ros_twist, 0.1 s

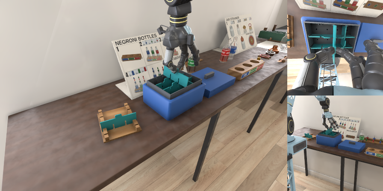R 694 -2 184, 6 -13 -99, 2 -99 14, 0, tips 0 -12 175, 30 95 176, 0 9 177, -30 95 176. Camera 281 448 452, 69 -46 -56, -57 -82 -3

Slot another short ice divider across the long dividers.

twist: {linear: {x: 0.016, y: 0.002, z: -0.018}, angular: {x: 0.00, y: 0.15, z: 0.00}}
gripper: {position: 0.000}
thumb: {thumb_x: 0.000, thumb_y: 0.000, thumb_z: 0.000}
index: {index_x: 0.000, index_y: 0.000, index_z: 0.000}
middle: {middle_x: 0.000, middle_y: 0.000, middle_z: 0.000}
ring: {ring_x: 0.000, ring_y: 0.000, ring_z: 0.000}
